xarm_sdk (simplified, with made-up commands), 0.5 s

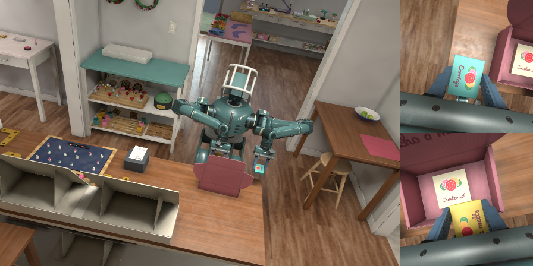R 485 -42 121, 38 1 -92, 0 -100 -1, 54. L 471 206 140, 35 -1 -94, -1 -100 1, 53. Base. Camera 1743 -128 1233, -80 -3 -59, -15 98 16
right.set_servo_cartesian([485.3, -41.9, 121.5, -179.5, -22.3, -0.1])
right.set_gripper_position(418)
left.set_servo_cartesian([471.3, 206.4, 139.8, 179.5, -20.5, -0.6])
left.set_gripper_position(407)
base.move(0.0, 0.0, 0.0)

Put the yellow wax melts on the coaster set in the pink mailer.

right.set_servo_cartesian([563.2, -3.9, 85.9, -179.5, -22.0, -0.9])
right.set_gripper_position(342)
left.set_servo_cartesian([471.2, 206.5, 139.9, 179.5, -20.5, -0.6])
left.set_gripper_position(333)
base.move(0.0, -0.1, 0.0)
